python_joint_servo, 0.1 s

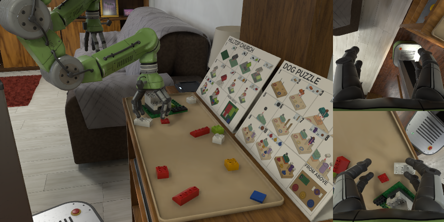R joints -7 -26 40 89 121 135 8, 381 -194 63, -3 -15 -99, -59 80 -10, 76, tips 19 -46 146, 18 46 146, -18 46 147, -18 -46 147. L joints 21 -36 79 72 65 -154 134, 393 321 190, 0 0 -100, 0 -100 0, 126, tips 18 74 147, 18 -74 147, -18 -74 147, -18 74 147. Torso joints 752. Base. Camera -147 -1058 523, 52 75 -41, 83 -56 0
right.servo_j([-0.128, -0.447, 0.704, 1.560, 2.108, 2.365, 0.142])
right.gripper.move(0.076)
right.move_thumb(0.019, -0.046, 0.146)
right.move_index(0.018, 0.046, 0.146)
right.move_middle(-0.018, 0.046, 0.147)
right.move_ring(-0.018, -0.046, 0.147)
left.servo_j([0.375, -0.627, 1.386, 1.251, 1.137, -2.688, 2.332])
left.gripper.move(0.126)
left.move_thumb(0.018, 0.074, 0.147)
left.move_index(0.018, -0.074, 0.147)
left.move_middle(-0.018, -0.074, 0.147)
left.move_ring(-0.018, 0.074, 0.147)
torso.move(0.752)
base.move(0.000, 0.000, 0.000)

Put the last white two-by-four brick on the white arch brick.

right.servo_j([-0.126, -0.425, 0.653, 1.553, 2.153, 2.302, 0.187])
right.move_middle(-0.018, 0.046, 0.146)
right.move_ring(-0.018, -0.046, 0.146)
